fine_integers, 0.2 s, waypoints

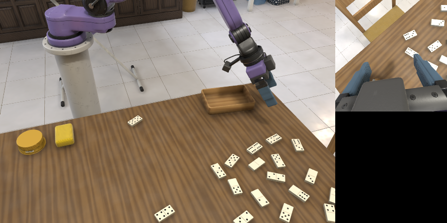R 663 142 128, 57 8 -82, 21 -98 5, 94. Camera 713 -635 675, -35 66 -66, 89 46 -1
66337,14232,12837,-29594,-3355,-9368,9400

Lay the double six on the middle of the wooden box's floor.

67557,8824,10139,-30339,942,-9471,9400
